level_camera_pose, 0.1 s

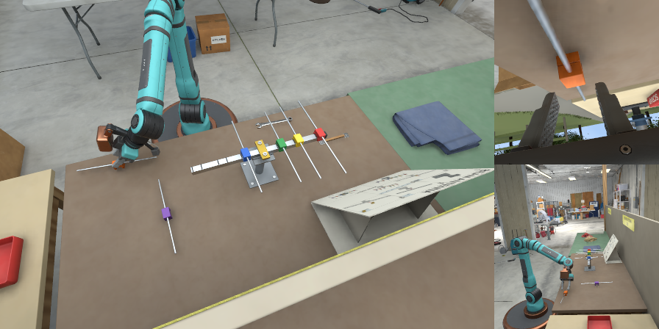R -470 736 465, -71 68 -17, 23 0 -97, 43. Camera 788, 2 85 52, 100 -3 0
R383684366429568483523500403043

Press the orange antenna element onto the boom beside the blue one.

R381688366428568484522500402043
